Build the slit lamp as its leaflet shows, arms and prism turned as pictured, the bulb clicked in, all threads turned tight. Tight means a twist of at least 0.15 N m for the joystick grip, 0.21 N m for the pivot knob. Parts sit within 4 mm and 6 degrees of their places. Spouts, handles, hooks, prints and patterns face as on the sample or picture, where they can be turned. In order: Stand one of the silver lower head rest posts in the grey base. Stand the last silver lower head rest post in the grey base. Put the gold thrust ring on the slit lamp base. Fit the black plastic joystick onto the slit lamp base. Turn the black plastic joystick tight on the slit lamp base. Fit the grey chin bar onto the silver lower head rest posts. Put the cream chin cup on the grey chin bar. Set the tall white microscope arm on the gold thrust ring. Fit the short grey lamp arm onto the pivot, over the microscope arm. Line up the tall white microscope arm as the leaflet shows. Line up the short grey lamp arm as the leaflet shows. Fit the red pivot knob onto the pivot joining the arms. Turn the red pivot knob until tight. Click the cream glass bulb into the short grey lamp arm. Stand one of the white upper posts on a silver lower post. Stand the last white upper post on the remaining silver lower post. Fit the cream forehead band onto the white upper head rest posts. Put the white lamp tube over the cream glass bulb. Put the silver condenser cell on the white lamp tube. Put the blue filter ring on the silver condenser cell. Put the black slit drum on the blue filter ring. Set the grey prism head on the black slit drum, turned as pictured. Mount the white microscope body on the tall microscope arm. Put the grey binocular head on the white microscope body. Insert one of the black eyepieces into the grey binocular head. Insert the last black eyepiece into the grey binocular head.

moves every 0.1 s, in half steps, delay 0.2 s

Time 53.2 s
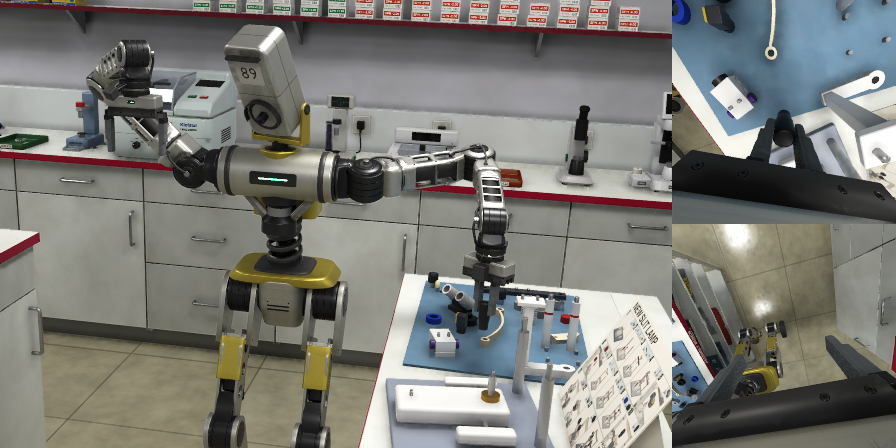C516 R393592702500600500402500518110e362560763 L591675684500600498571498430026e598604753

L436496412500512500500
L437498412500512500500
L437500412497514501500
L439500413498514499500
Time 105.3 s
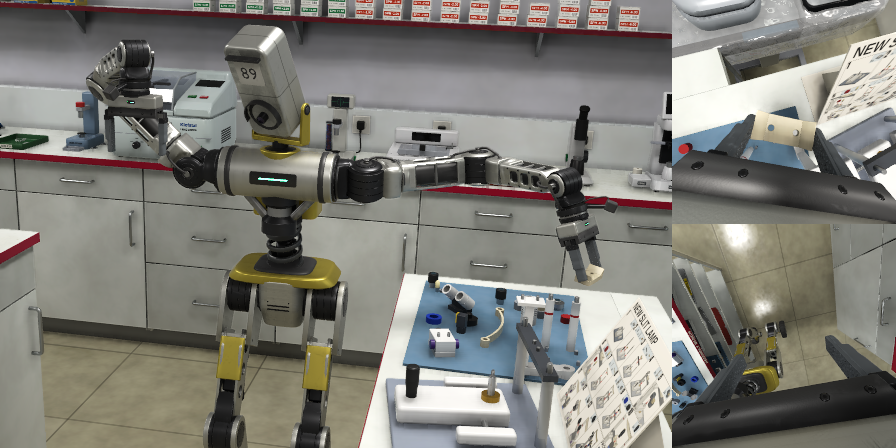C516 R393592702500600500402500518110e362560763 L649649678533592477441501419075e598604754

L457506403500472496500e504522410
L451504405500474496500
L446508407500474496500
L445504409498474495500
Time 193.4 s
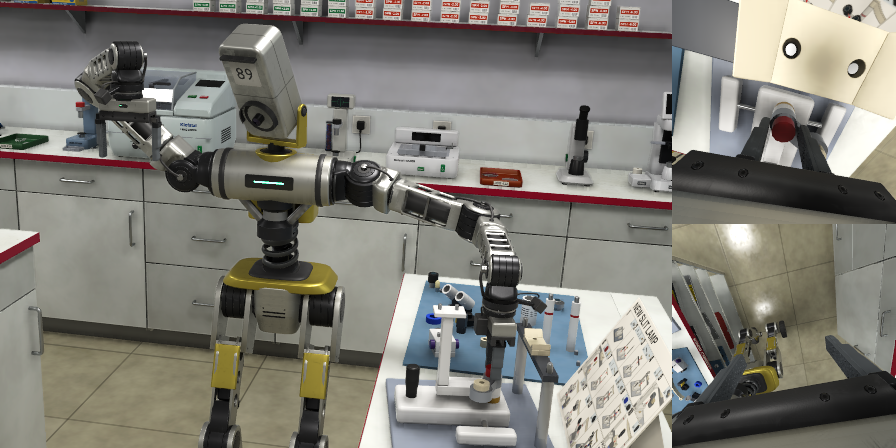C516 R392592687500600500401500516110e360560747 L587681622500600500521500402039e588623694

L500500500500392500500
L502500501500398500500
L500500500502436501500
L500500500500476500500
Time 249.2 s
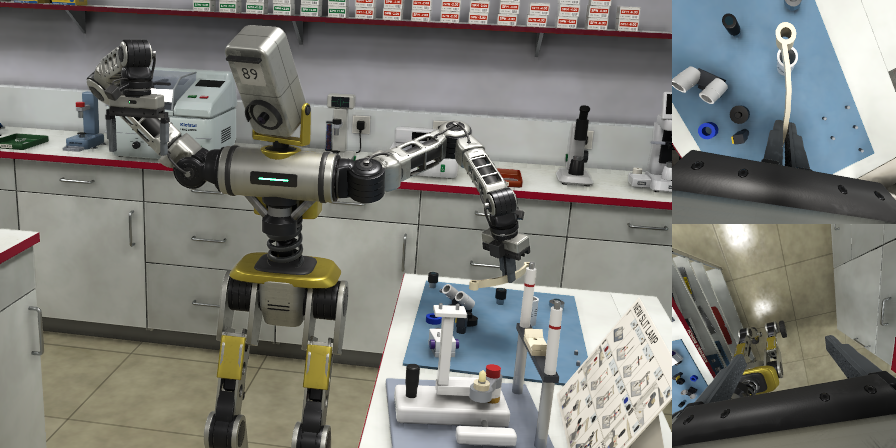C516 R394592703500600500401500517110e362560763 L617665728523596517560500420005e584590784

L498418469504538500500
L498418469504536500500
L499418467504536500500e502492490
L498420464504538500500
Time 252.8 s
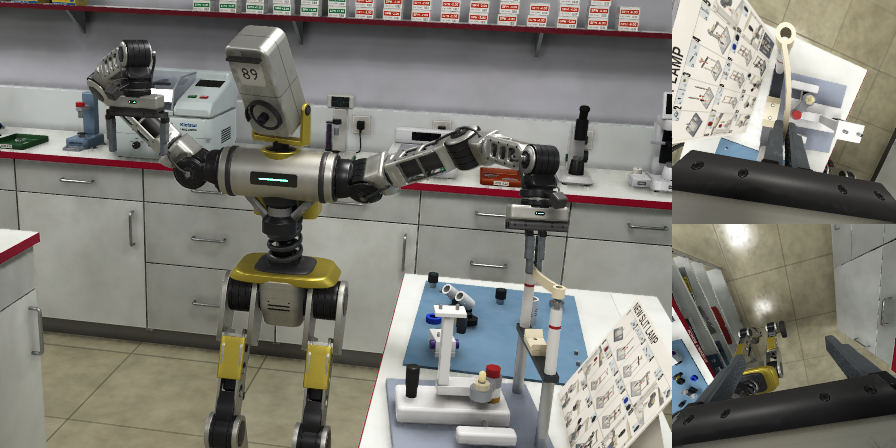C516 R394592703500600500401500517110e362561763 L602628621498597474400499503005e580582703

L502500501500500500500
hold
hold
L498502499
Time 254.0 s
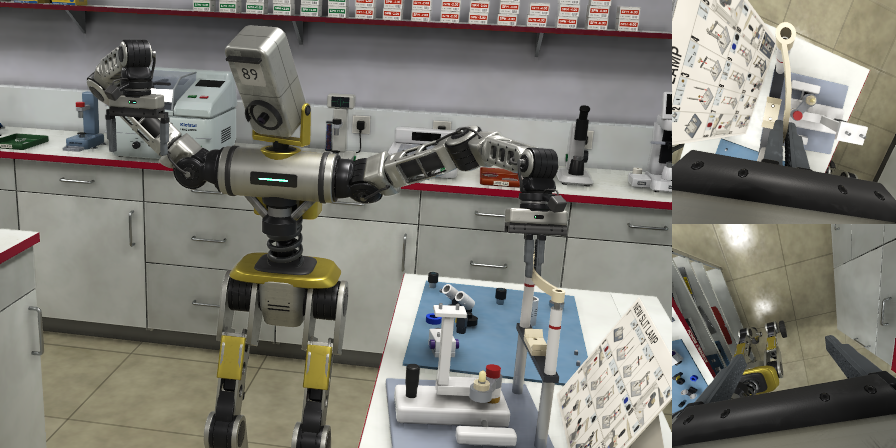C516 R394592702500600500401500517110e362561763 L602629621499597474400500503005e581582704

L500510500
hold
L500506500
hold
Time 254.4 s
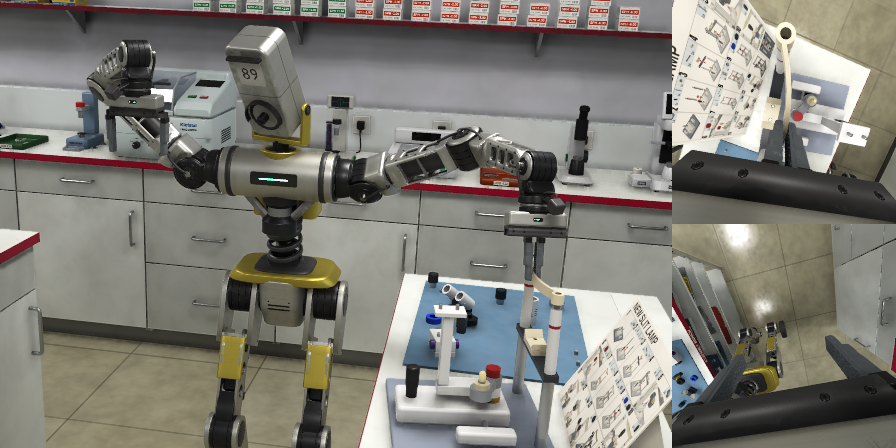C516 R394592703500600500401500517110e362560763 L602631621499596474400500503005e581582704

hold
hold
L500506500
L500510500
L500512500
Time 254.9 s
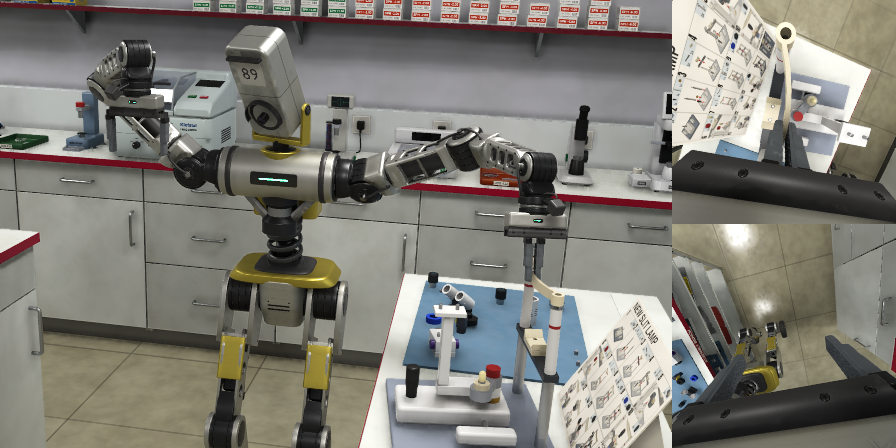C516 R394592703500600500401500517110e362561763 L602631621499596474400500503005e581583704

L502514501
L503516499
L501516498
L501516498500498500500
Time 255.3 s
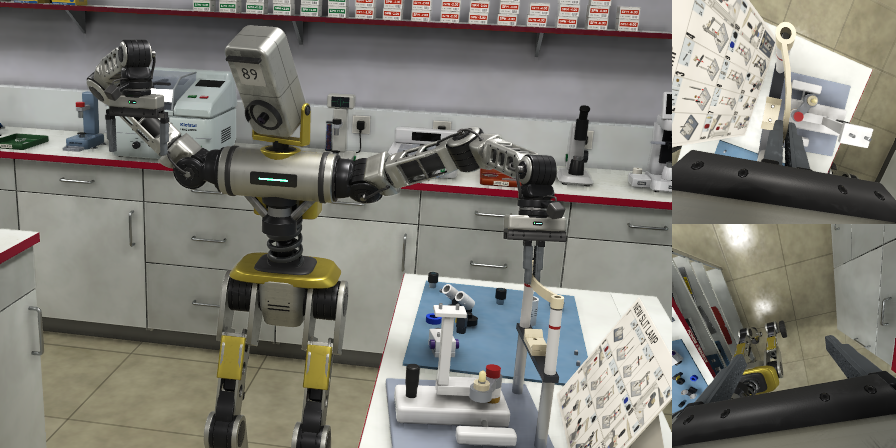C516 R394592703500600500401500517110e362561763 L602633621499597474400500503005e581583704

L501518498
L503522499
L503522499501500503500
L503516499
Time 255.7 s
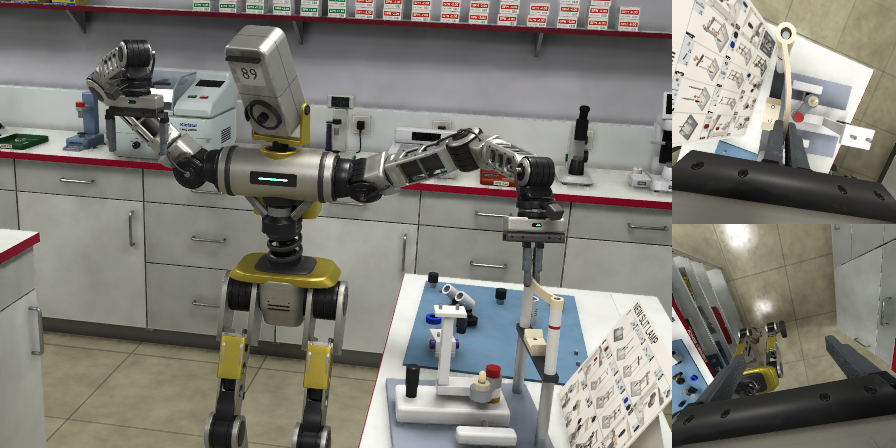C516 R393592703500600500401500517110e362560763 L602633621500596474400501502005e581583704

L503508499
L504504502
L502502501502500501511
hold
L500500500
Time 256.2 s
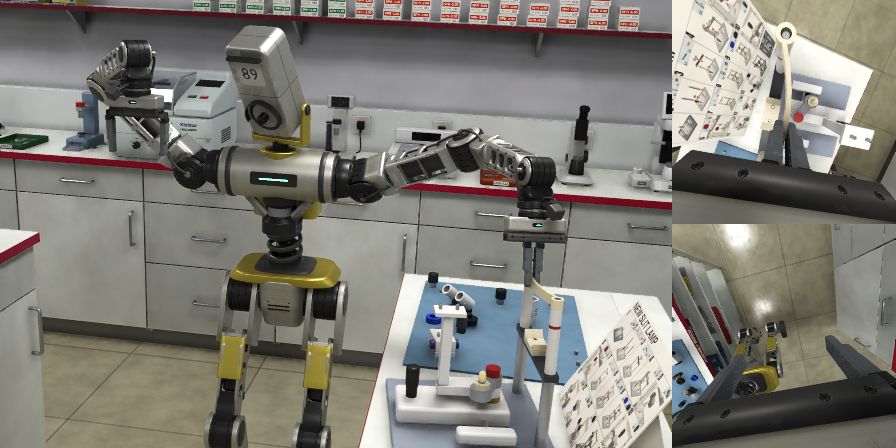C516 R394592703500600500401500517110e362561763 L602633621499596474400500502005e582583705

hold
hold
hold
L500474500
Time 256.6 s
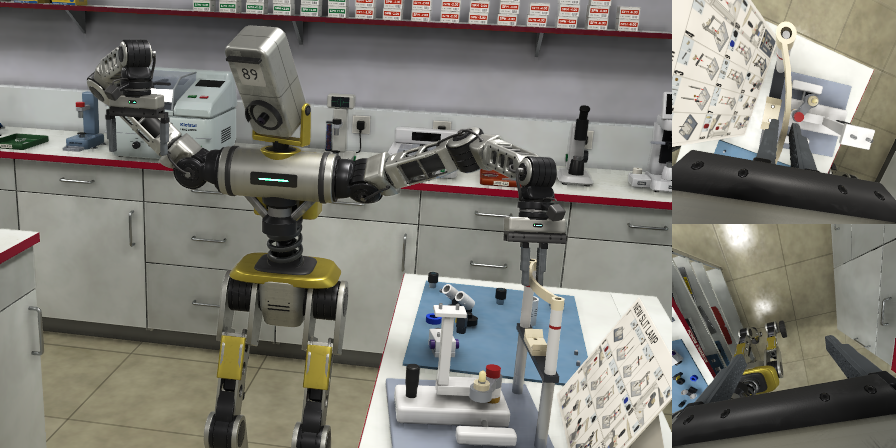C516 R394592703500600500401500517110e362561763 L602633621500597474400500502016e581583704

L501448503
L502434505501494498500
L503436512504486495500
L510450528505480493500
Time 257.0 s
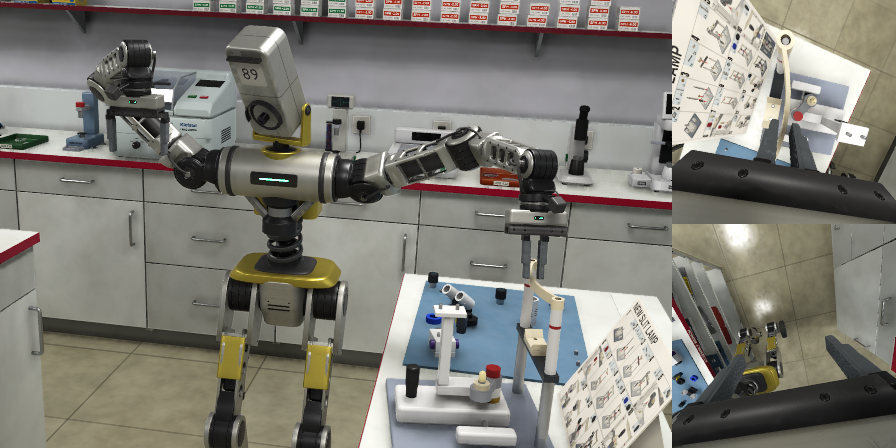C516 R394592703500600500401500517110e362560763 L602626621500597474400500502016e579580703

L515464546506476492500
L523484564507472490500e526484557
L525500578507468488500e536492568
L527514583508466486500
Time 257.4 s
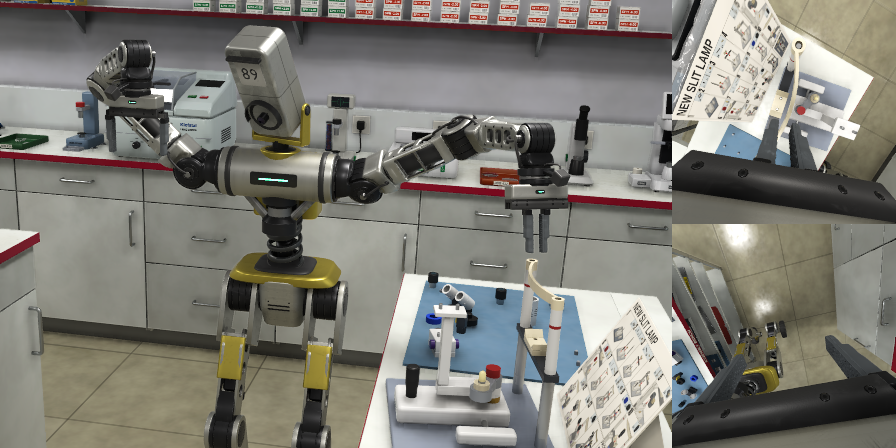C516 R394592703500600500401500517110e362561763 L605616629509597478401506487016e580575711

L527520583506466485540
L529524584504466486540
L529524584502466486540
L531524585502464486512
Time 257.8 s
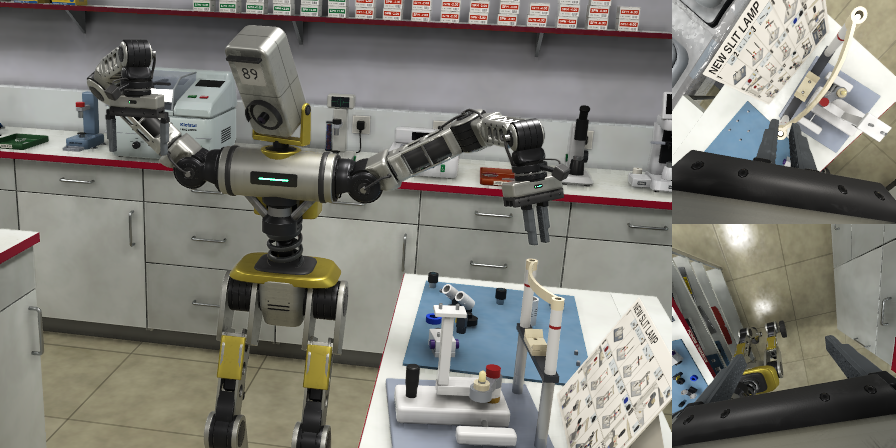C516 R394592703500600500401500517110e362560763 L611619646523596487409517463031e588576727

L533524586502464486500
L536526585499464487500
L537528586497466486500
L538528588497466486500
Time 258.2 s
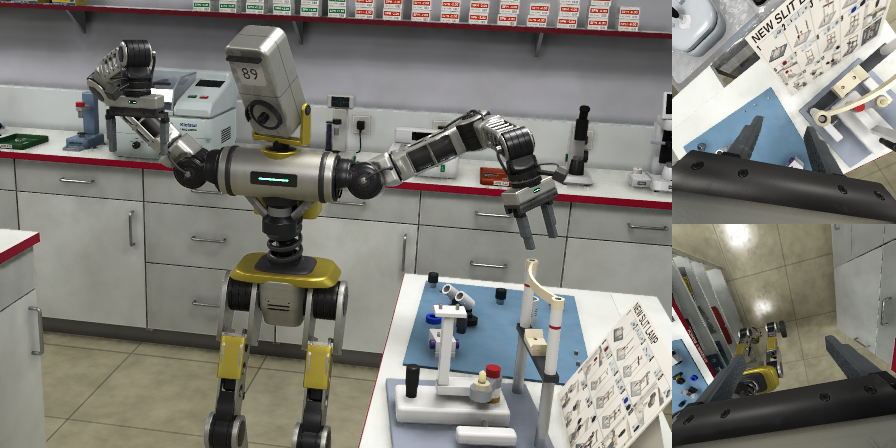C516 R394592702500600500401500517110e362560763 L617625664536593495423526441058e591577741

L538528588495464487500
L538530588494464489500
L538532588494464489500
L540532589492466488500
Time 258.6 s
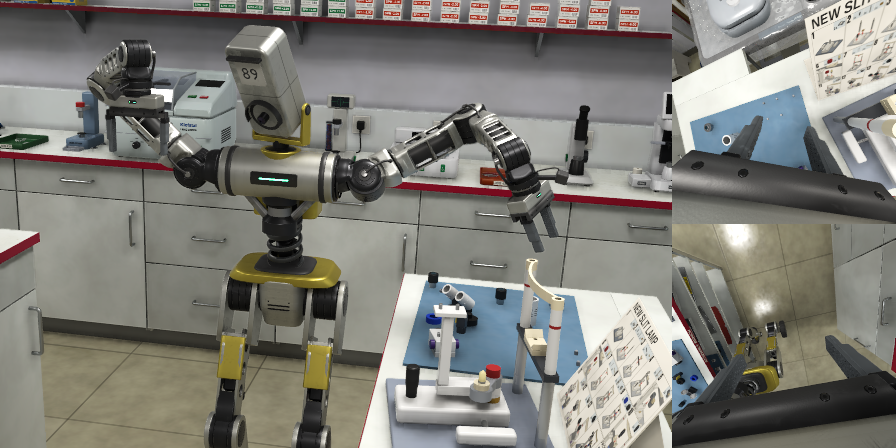C516 R394592703500600500401500517110e362560763 L626631683545589501444530423058e588574754

L538534590491466490500
L535536591491464492500
L535538591488464493500
L533540590488466493500
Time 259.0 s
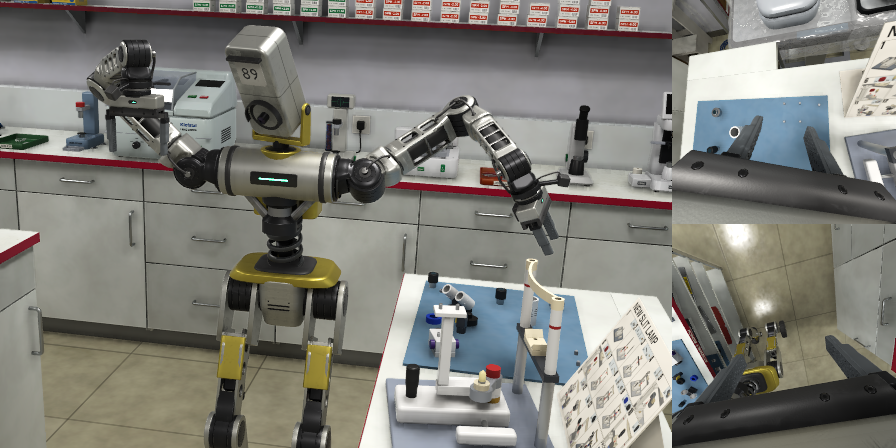C516 R394592703500600500401500517110e362560763 L634638702551586509468528409058e584572765

L529544591488466493500
L521550589487466494500
L517554588486464496500
L510558585488464497500e494518534
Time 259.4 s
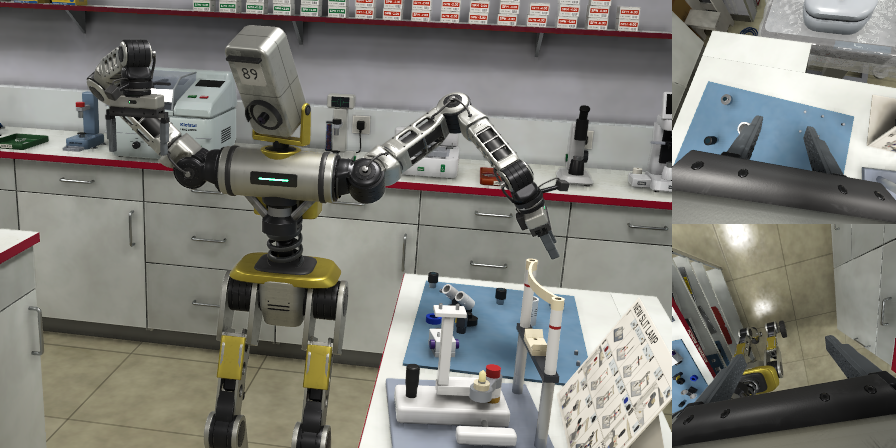C516 R394592703500600500401500517110e362560763 L641647722553584514494520402058e581572773

L502564581488466497500
L492572575487466499500
L486578568487464499500
L485582556487464499500
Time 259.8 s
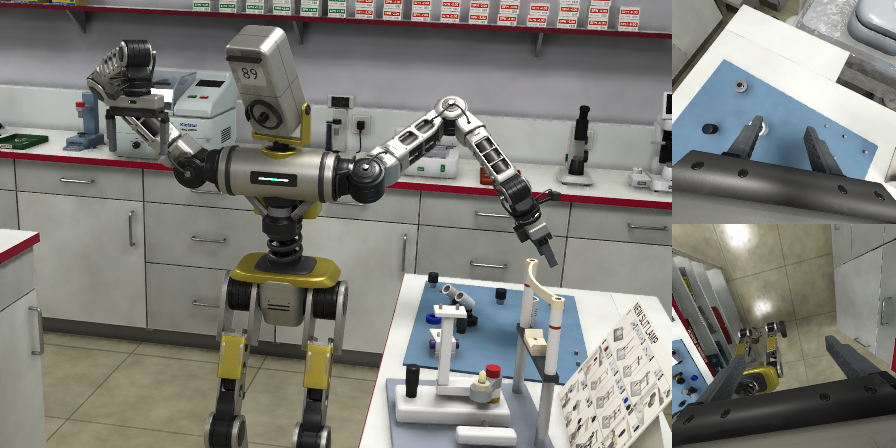C516 R394592703500600500401500517110e362560763 L642661740550585519520510403058e580576780

L487584546487468499500
L491574531492476499500
L496558515496484500500
L498534506497492501500
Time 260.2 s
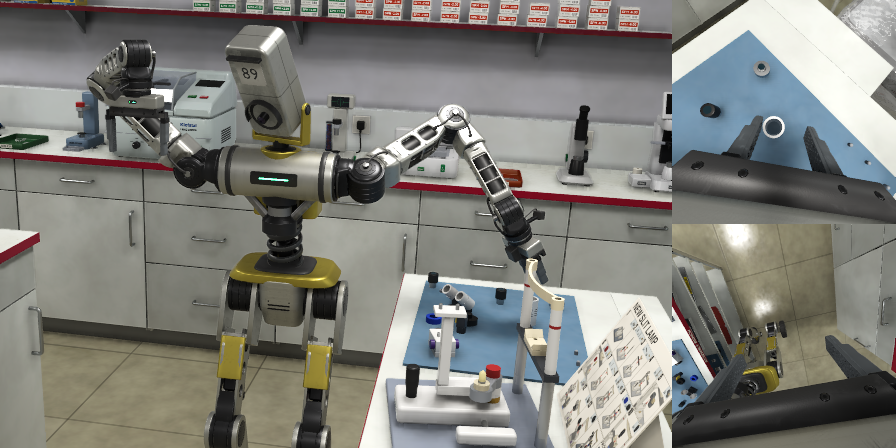C516 R394592703500600500401500517110e362560763 L639678751545586523544501410058e583584782

L499516502
hold
L500502500
hold
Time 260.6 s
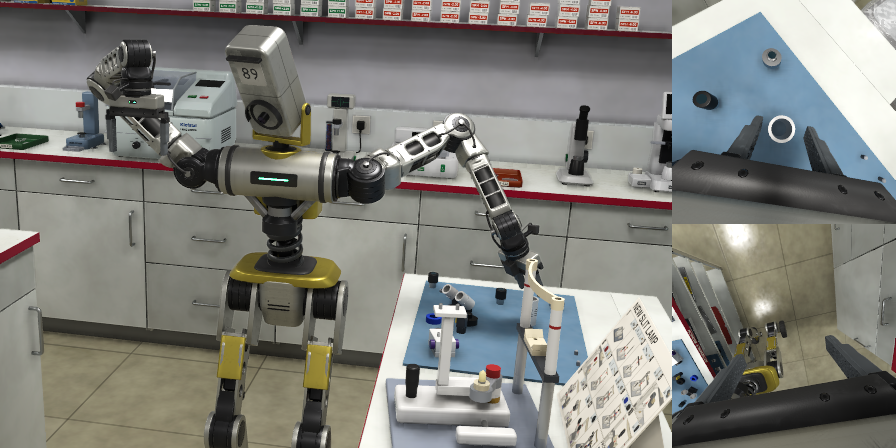C516 R394592703500600500401500517110e362560763 L639685753544587524548499412058e584587781

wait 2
L500512500e504512502
L502526501502500501500
L502532501
L500532500
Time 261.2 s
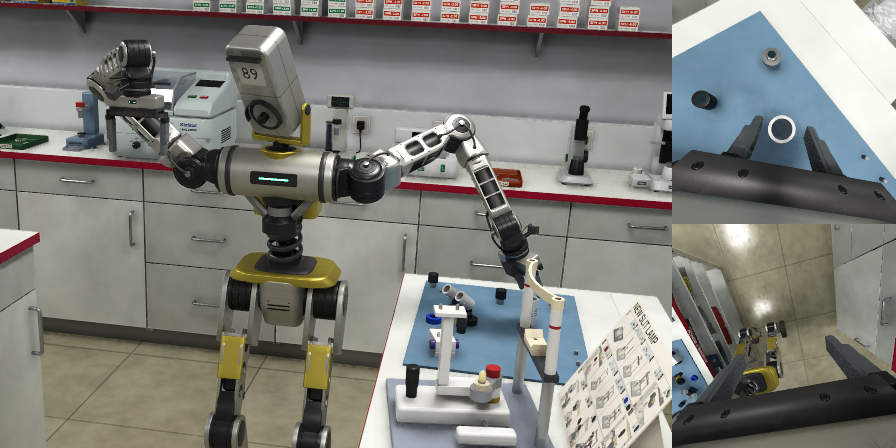C516 R394592703500600500401500517110e362560763 L639687753544587524548500412058e586589781

L500532500
L500530500
L498518499
hold
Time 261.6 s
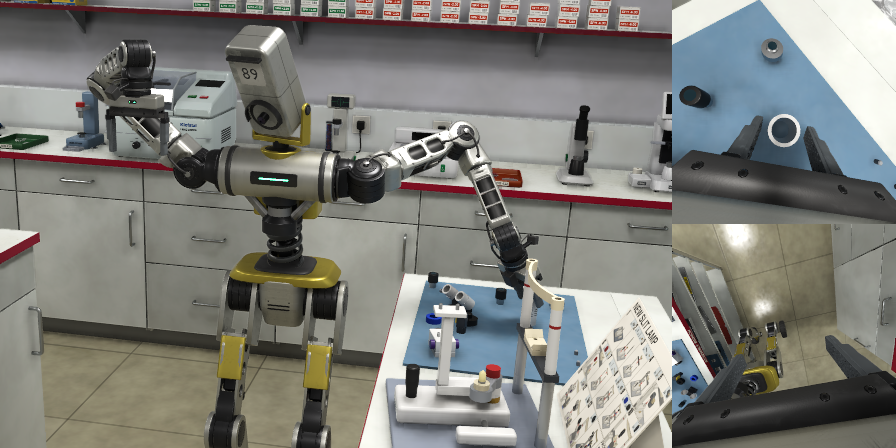C516 R394592703500600500401500517110e362560763 L639694753544587524548500412058e588593779

hold
L500500500500498500460
L502500501500498500460
L500500500500500500460
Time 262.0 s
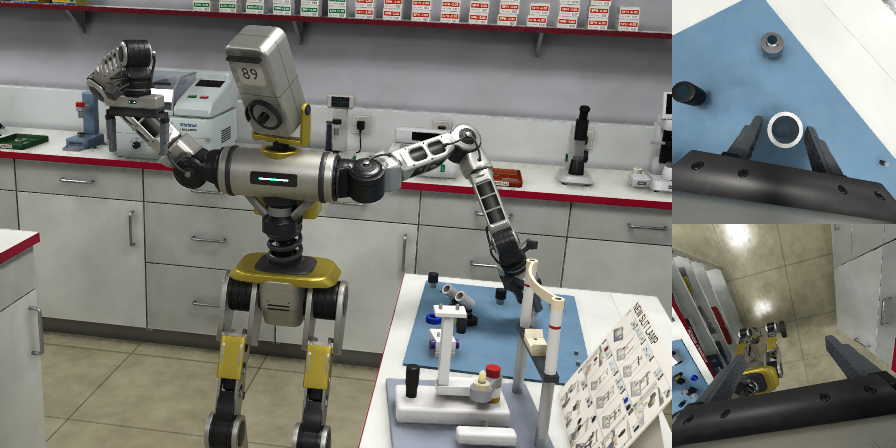C516 R394592703500600500401500517110e362560763 L639695753544587524548500412058e588593778

L500500500500502500490
L500500500500500500490
L500500500500500500490
hold
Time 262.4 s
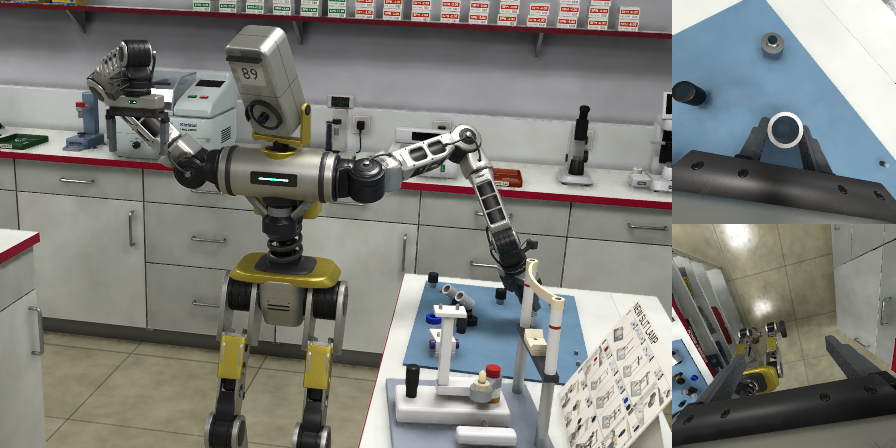C516 R394592703500600500401500517110e362560763 L639695753544587525549500413041e588593778

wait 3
L500484500
L500464500500498500500
L501440498500492500500
L501420494499488502500
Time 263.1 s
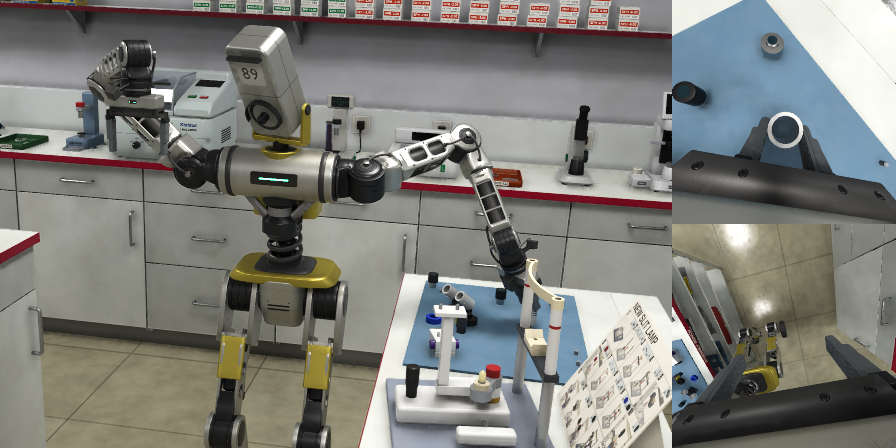C516 R394592702500600500401500517110e362560763 L639693753544587525548500413041e587591779

L504404491499484502500e474462515
L506396487499482502500e474462511
L505394483499480502500e480462502
L508394477500480500500e485466494
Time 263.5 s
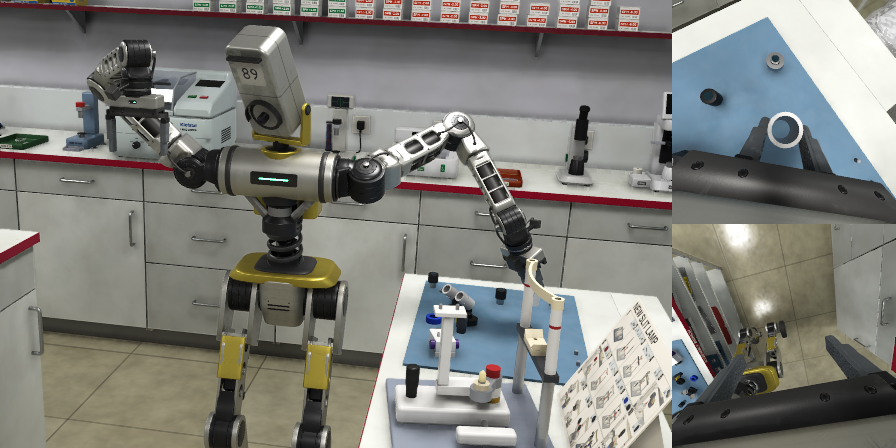C516 R394592703500600500401500517110e362561763 L639675751540587528557500418041e582583782

L509396473500482500500
L510398472500482500500
L512400466500480500500
L514402462500480500500
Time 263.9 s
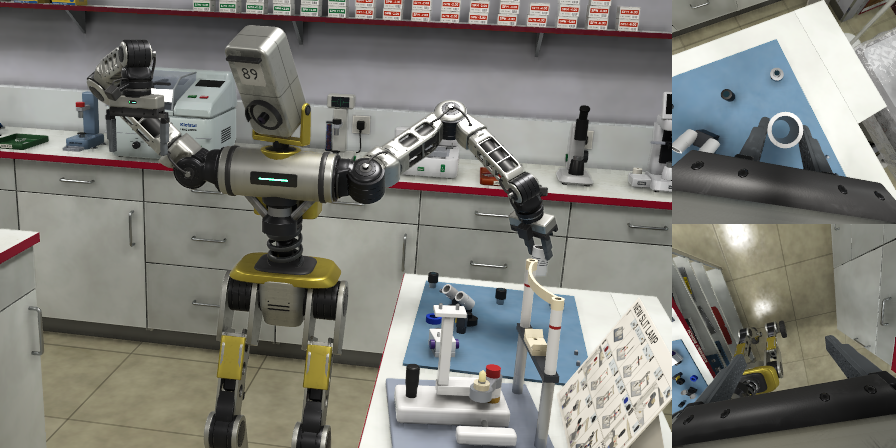C516 R394592703500600500401500517110e362560763 L641652746535588533568500426041e580575779

L513402460501482498500
L513402460501482498500
L514402458501482498500e512484446
L515406459503482499500
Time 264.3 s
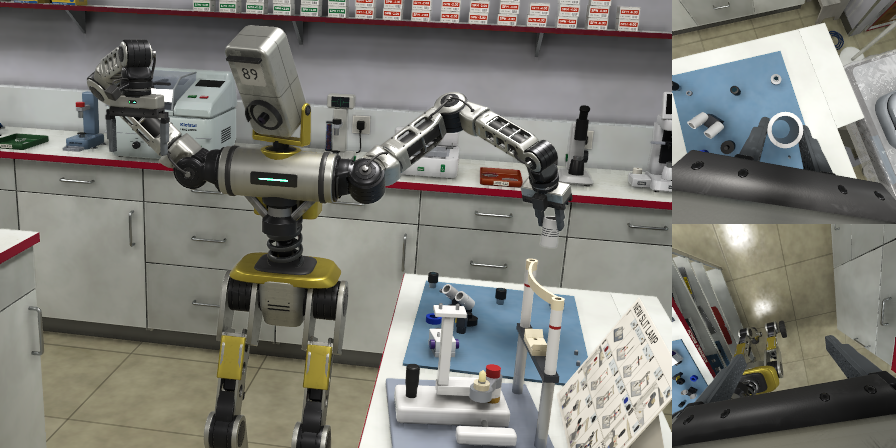C516 R394592703500600500401500517110e362560763 L644631738531587538577500437041e581570770

L514420462503484499500
L511438470501488498500
L505464483501492498500
hold
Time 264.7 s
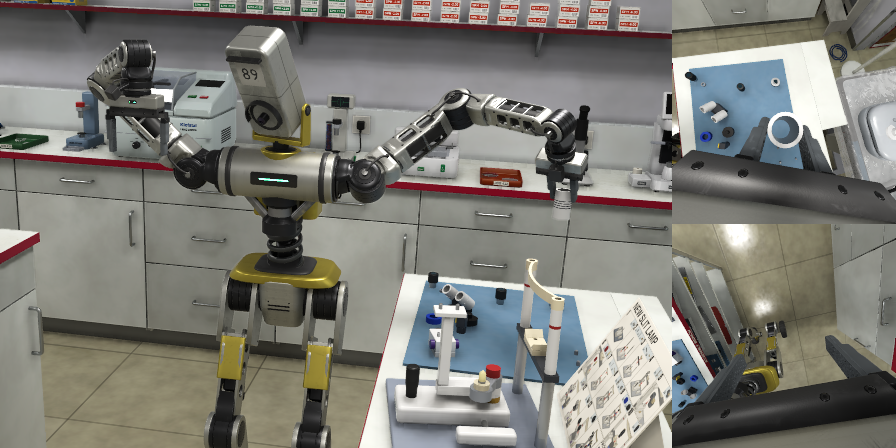C516 R394592702500600500401500517110e362561763 L646612730526587542585501447041e583567758

L502500501500500500500
hold
hold
B504500500
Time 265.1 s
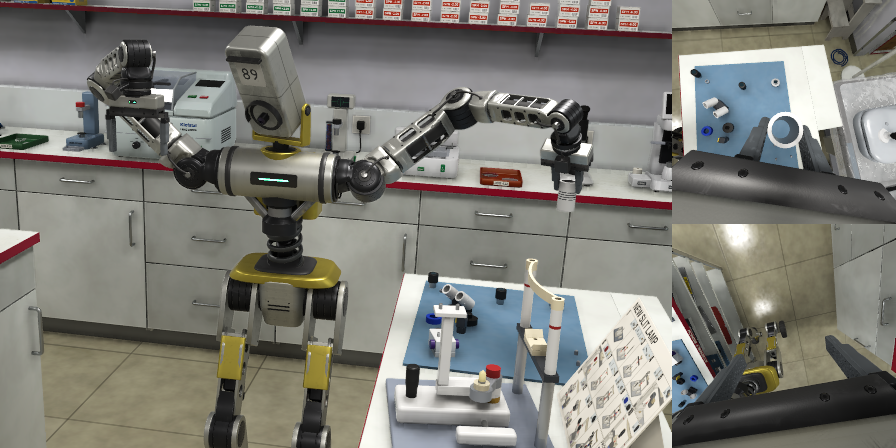C516 R394592703500600500401500517110e362561763 L647609728525587543586500449041e583567756

B512500500
B522500500
B531500501
B539500501
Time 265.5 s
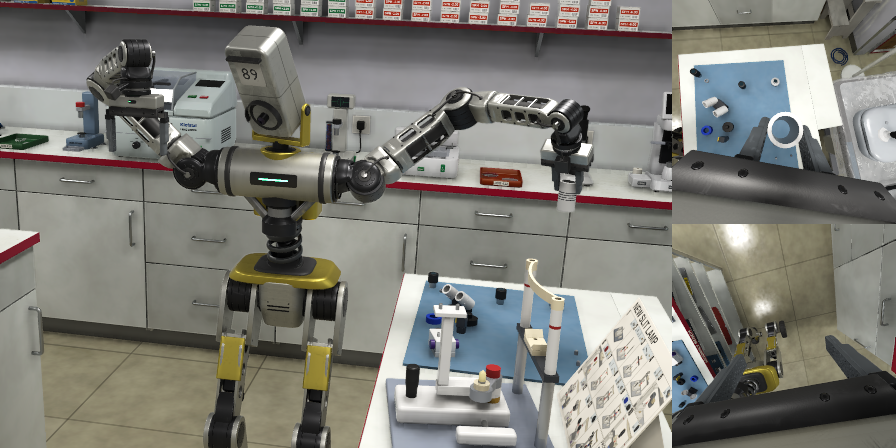C516 R393592700500600500401500517110e361561758 L646610726525587543586500449041e582567752

B546500501
B553500500
B559500500
B564500501
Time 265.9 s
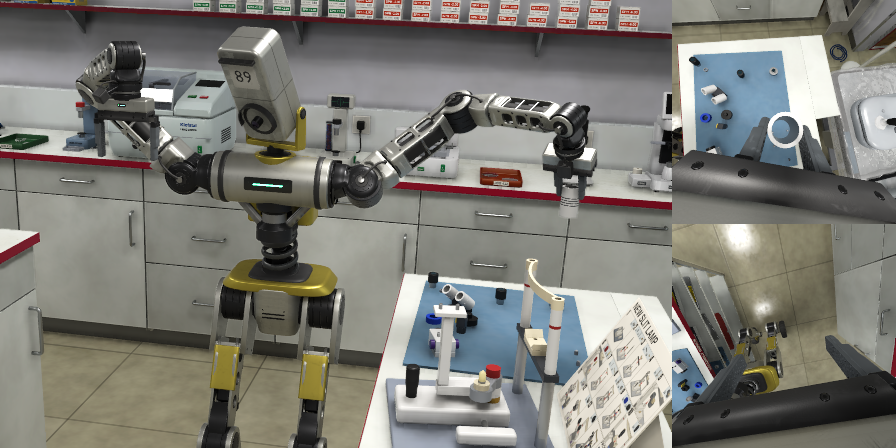C516 R390592682500600500401500517110e358561739 L644610709525587543586500449041e579567733

B567500501
B569500501
B570500501
B571500501
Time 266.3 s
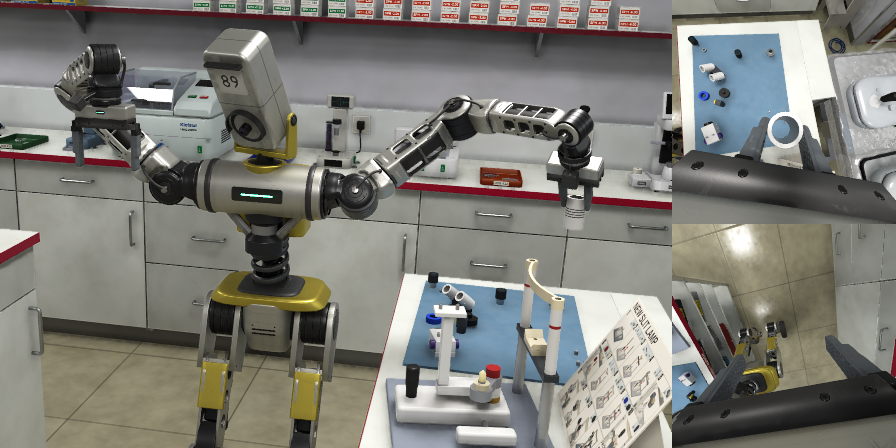C516 R386592654500600500401500516110e354561711 L639610681525587543586500449041e574567705

B570500501
B568500501
B564500501
B559500501
